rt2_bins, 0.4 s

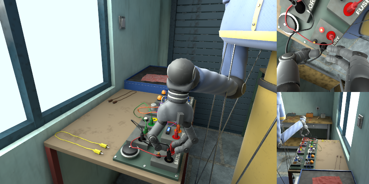R 448 152 77, 7 6 -100, -100 -1 -7, 18, tips 0 -20 157, 15 20 159, -15 20 159. Base. Camera 600 581 453, -10 -93 -36, -99 10 1

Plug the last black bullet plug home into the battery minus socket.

0 129 127 128 128 128 128 222 128 121 132 128 133 131 128 132 131 128 128 128
